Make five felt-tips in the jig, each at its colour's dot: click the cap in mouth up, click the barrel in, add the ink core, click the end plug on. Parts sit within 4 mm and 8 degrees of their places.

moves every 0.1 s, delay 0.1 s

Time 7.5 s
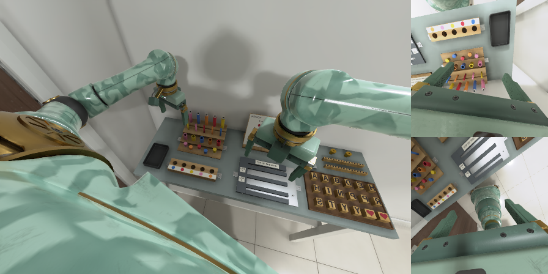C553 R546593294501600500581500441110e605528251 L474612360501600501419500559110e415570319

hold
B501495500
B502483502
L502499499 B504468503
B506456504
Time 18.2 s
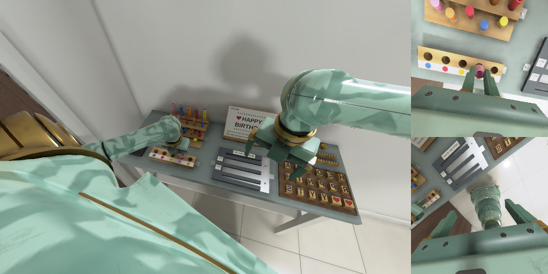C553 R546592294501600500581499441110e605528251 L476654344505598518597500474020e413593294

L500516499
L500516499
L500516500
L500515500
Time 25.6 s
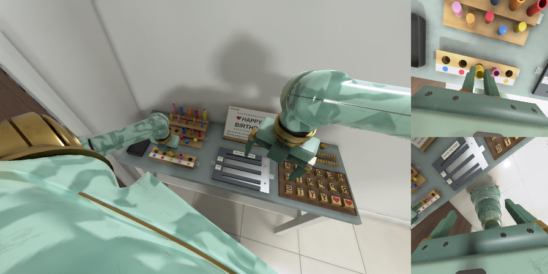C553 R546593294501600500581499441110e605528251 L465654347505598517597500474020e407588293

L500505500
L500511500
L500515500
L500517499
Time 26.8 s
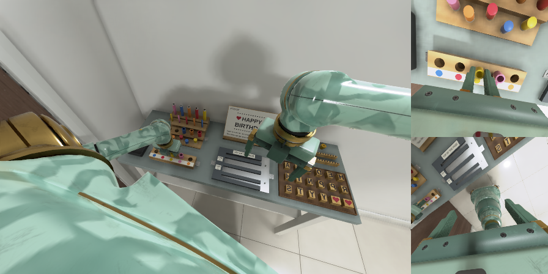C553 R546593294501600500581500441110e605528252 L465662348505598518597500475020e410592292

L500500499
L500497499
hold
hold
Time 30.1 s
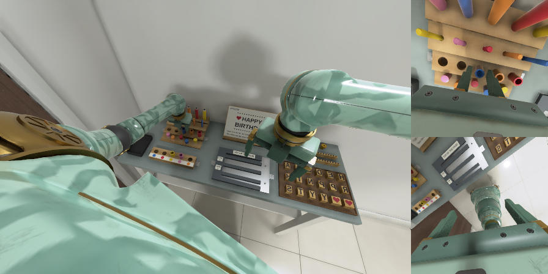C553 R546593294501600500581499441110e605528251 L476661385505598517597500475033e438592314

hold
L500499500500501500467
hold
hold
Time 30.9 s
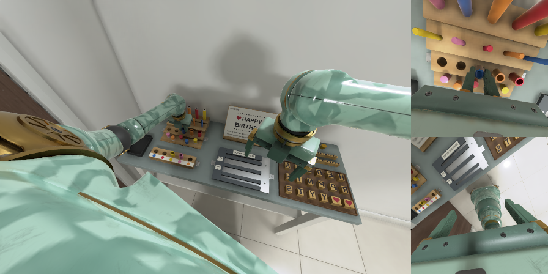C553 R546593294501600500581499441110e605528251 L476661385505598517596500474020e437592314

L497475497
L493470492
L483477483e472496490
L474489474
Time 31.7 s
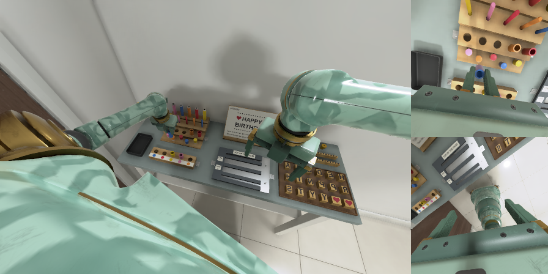C553 R546593294501600500581500441110e605528251 L459649369505598518596500474020e413586305

L465501464e465482471
L470504470e473485474
L480510480
L489515489
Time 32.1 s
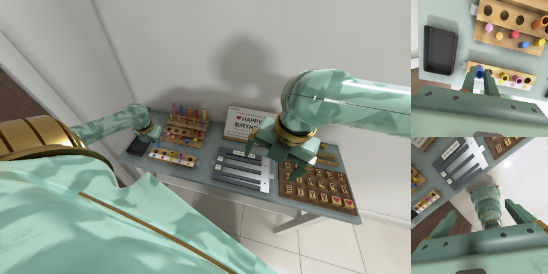C553 R546592294501600500581500441110e605528251 L446650355505598518597500474020e398579292

L495511495
L498504498
L500501499
hold
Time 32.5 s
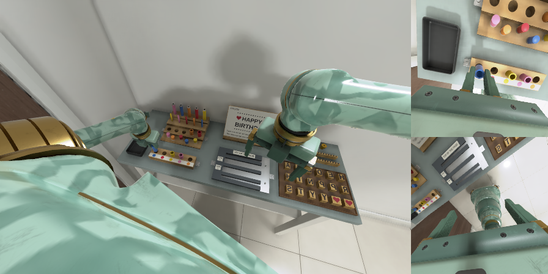C553 R546592294501600500581499441110e605528251 L444654353505598518597500474020e397580289

hold
L500505499
L500511499
L500515499
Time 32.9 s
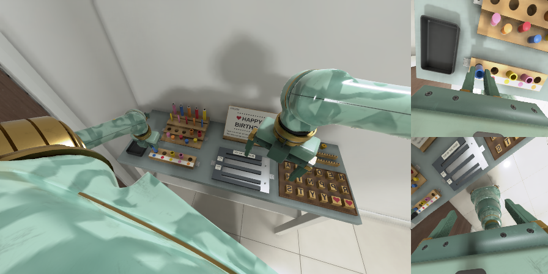C553 R546592294501600500581499441110e605528251 L444656352505598517597500474020e398581289

L500517499500501500500
L500518500
L500516500
L500512499e506508496
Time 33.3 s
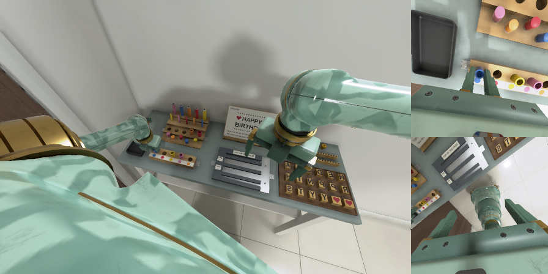C553 R546592294501600500581500441110e605528252 L444662354505598518596500474020e400584289

hold
hold
hold
L500507498
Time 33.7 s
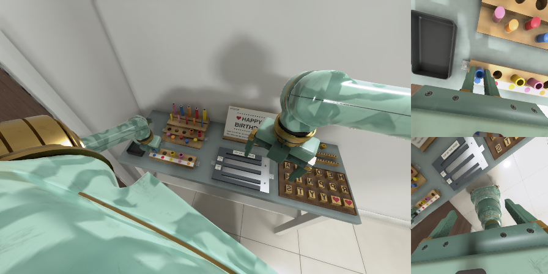C553 R546593294501600500581500441110e605528252 L444662354505598519596500474020e401585288

L500504499
L500500499
L500497499
hold
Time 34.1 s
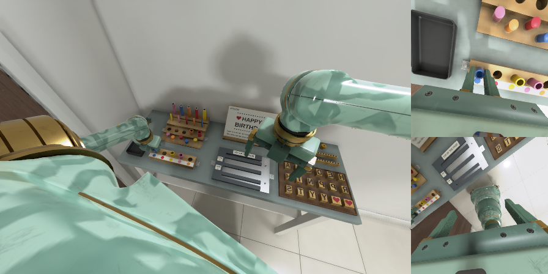C553 R546593294501600500581499441110e605528251 L444662353505598518596500474020e401585287

hold
hold
L500497499500500500513
hold
L500498498
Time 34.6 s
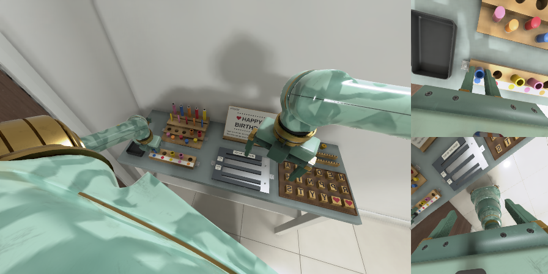C553 R546593294501600500581499441110e605528251 L444662353505598518596500474033e400584287

hold
L500496500
L500488500
L503481502
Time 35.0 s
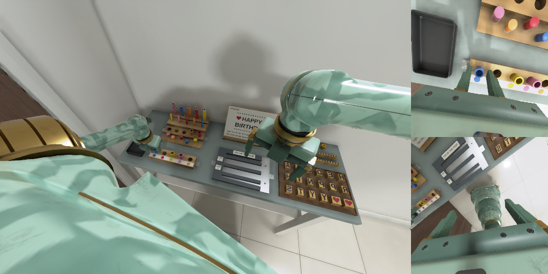C553 R546593294501600500581499441110e605528251 L444660353505598518596500474033e399583288

L508477506e498493509
L518481512e508500516
L530490521e521510524
L539497527e533518528
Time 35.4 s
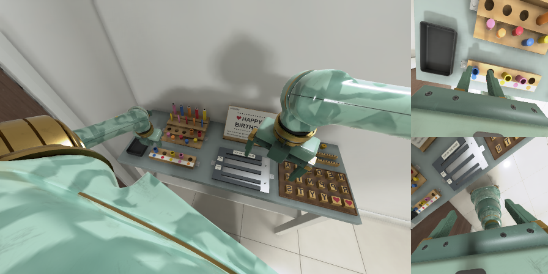C553 R546592294501600500581499441110e605528251 L448652355505598518596500474033e400581292

L543500530e540521528
L545499532500500500500e545519527
L546499531e549516526
L545499530e550512524
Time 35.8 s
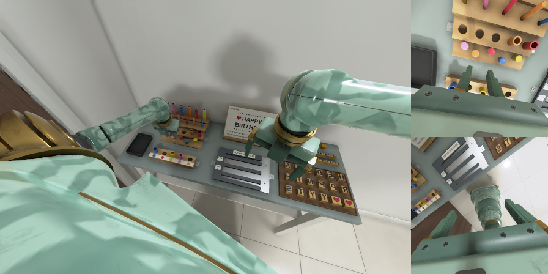C553 R546593294501600500581499441110e605528251 L469652370505598517597500474033e422591307

L542499528
L533503523
L521510515
L511511507
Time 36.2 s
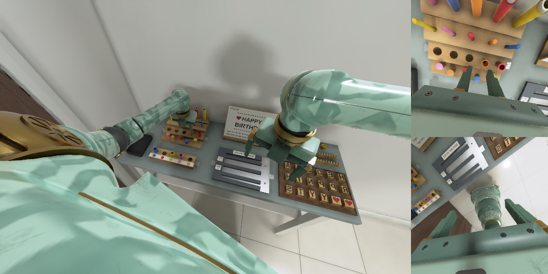C553 R546593294501600500581499441110e605528251 L484652380504599517597500474033e437593314

L504507502
hold
hold
hold
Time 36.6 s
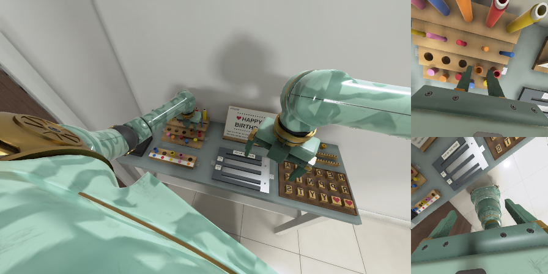C553 R546593294501600500581499441110e605528251 L487655382505598517597500474033e442593315

hold
L499506500
L499512500
L500514500
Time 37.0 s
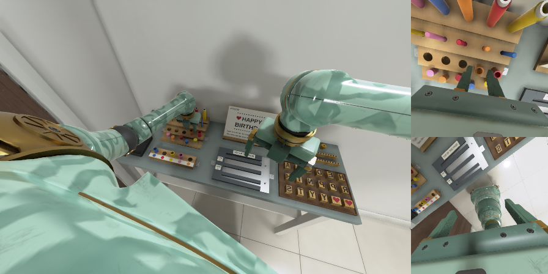C553 R546593294501600500581499441110e605528251 L487657382505598517597500474033e442593315

L500512500
L500507499
L500502499
hold
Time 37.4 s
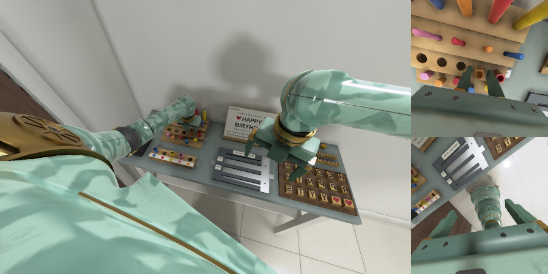C553 R546593294501600500581499441110e605528251 L487662382505598517597500474033e444594314

L500500500500500500467
hold
hold
hold
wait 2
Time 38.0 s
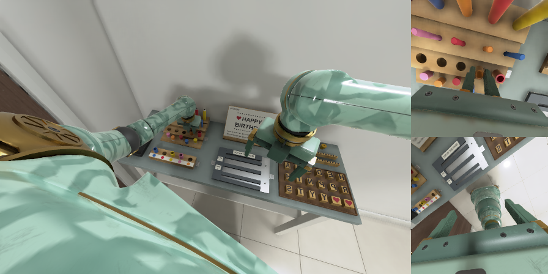C553 R546593294501600500581499441110e605528251 L487662382505598517597500474020e444594315

L500498499
L500493499
L499486499
L500476497
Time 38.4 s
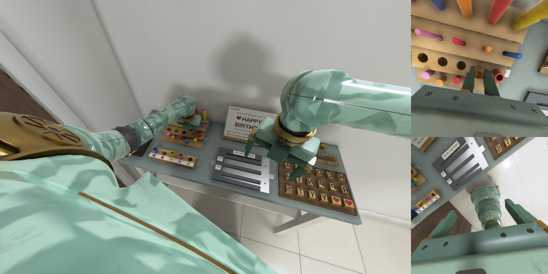C553 R546593294501600500581499441110e605528251 L487660382505598517597500474020e443594314

L500470493
L500477481
L500488467
L500495457e478508480
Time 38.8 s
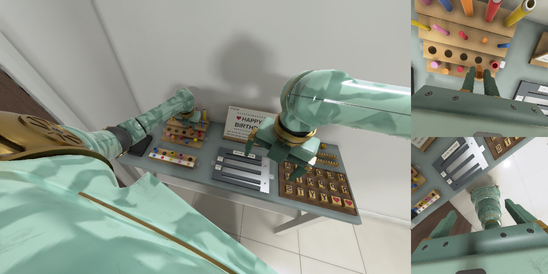C553 R546593294501600500581499441110e605528251 L487650376505598518597500474020e437593313

L500498452e478509477
L501500448
L501501448
L500502454
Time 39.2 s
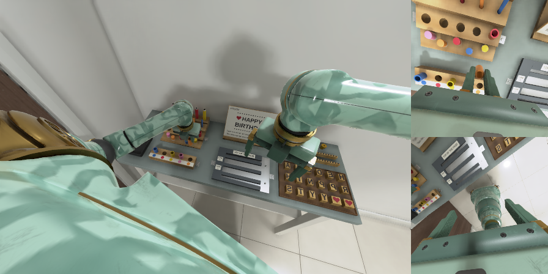C553 R546593294501600500581500441110e605528251 L487649356505598518597500474020e427596304

L500505461
L500511474
L501515486e500507488
L501510494
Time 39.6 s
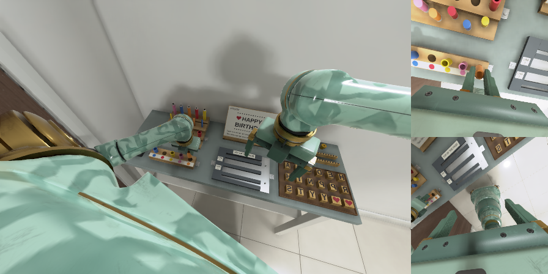C553 R546592294501600500581500441110e605528251 L487652342505598517597500474020e421597298

L500504498
hold
hold
L500499500
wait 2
L500505500
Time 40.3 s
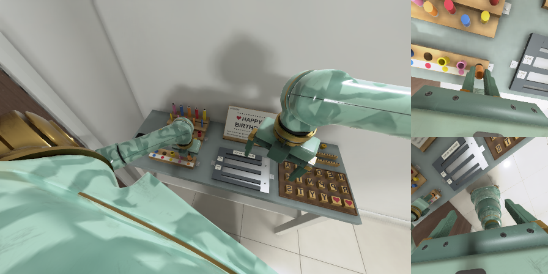C553 R546592294501600500581499441110e605528251 L487654341505598517597500474020e422598295

L500512500
L500516500
L500517500
L500516500
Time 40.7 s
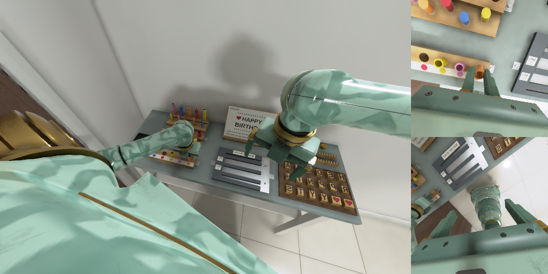C553 R546592294501600500581499441110e605528251 L487659341505598517597500474020e423599295

L500514500
L499512499
hold
hold
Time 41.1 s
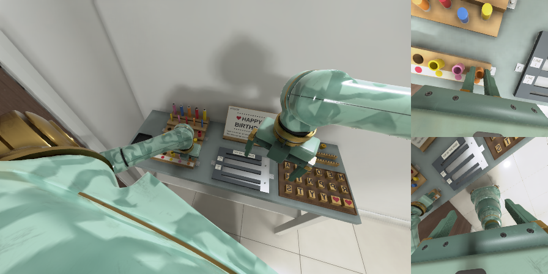C553 R546592294501600500581500441110e605528252 L487662342505598518597500474020e423600295

L499507499
L499503499
L500500499
L500497499
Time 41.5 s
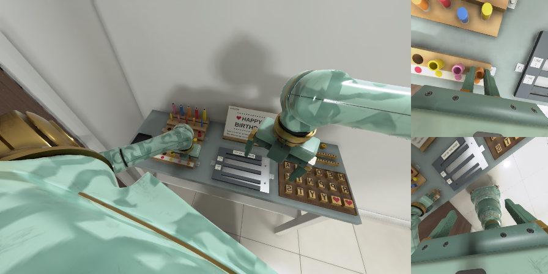C553 R546593294501600500581500441110e605528251 L487662341505598518597500474020e423600294

L500496500
hold
hold
L500496500500500500513
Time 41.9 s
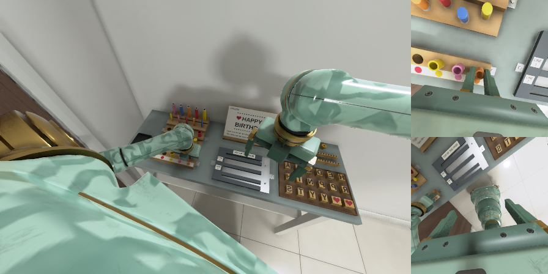C553 R546592294501600500581499441110e605528251 L487662341505598517597500474020e423600294

hold
hold
hold
L499496499e501501498
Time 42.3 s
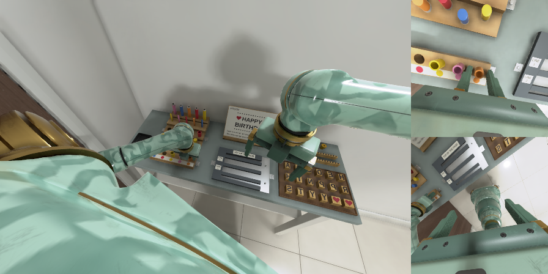C553 R546592294501600500581500441110e605528251 L487661341505598518597500474033e423599295

L499489499
L501482503
L503477510
L506480522
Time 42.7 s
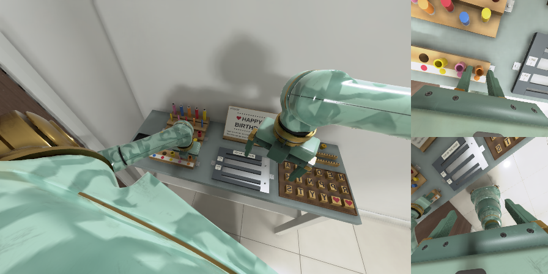C553 R546593294501600500581500441110e605528251 L487657342505598517597500474033e422599295

L510491535
L513498545e529501522
L514499550e534499523
L513499552e535495525
